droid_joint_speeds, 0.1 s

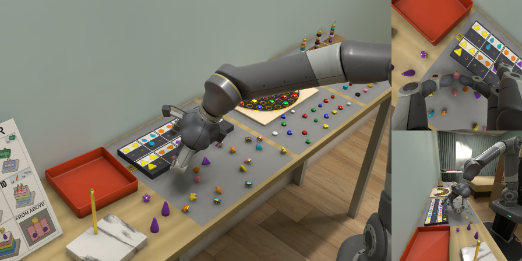R joints 67 10 62 113 -23 43 67, 608 -80 71, 42 -2 -91, 19 -97 12, 10, tips 0 -19 158, 30 93 178, 0 15 161, -30 91 178. Torso joints 506. Base. Camera 217 899 939, 27 -76 -59, -93 -37 5

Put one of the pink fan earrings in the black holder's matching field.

[-0.35, 0.64, -0.36, -0.78, -0.95, 1.22, -0.64, 1.00, 0.000, 0.000, 0.000, 0.000, 0.000, 0.000, 0.000, 0.000, 0.000, 0.000, 0.000, 0.000, 0.003, 0.000, 0.000, 0.00]
